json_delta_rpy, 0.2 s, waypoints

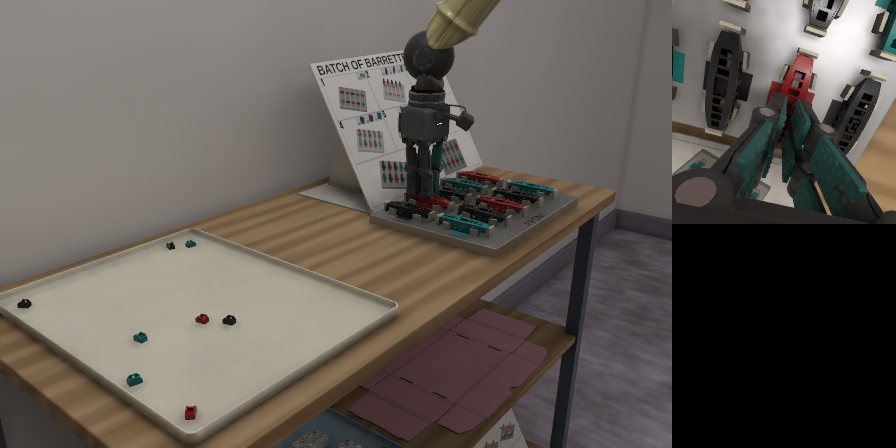R 672 -486 57, 0 0 -100, 10 100 0, 9. Base. Camera 157 535 411, 53 -77 -35, -82 -57 -1

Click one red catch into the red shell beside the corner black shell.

{"arm": {"position": {"x": 0.7, "y": 0.4, "z": -1.0}, "grip": 0.00}}
